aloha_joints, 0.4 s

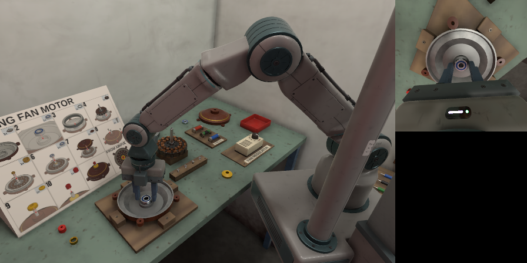R joints -94 45 -19 92 19 46 80, 141 553 45, -1 0 -100, -22 -97 1, 38. Torso joints 515. Camera -415 515 590, 85 -16 -51, -16 -99 5
[-1.646, 0.788, -0.325, 1.611, 0.331, 0.802, 1.403, 0.35, 0.515]

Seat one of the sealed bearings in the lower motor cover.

[-1.648, 0.781, -0.328, 1.608, 0.328, 0.812, 1.406, 0.35, 0.515]
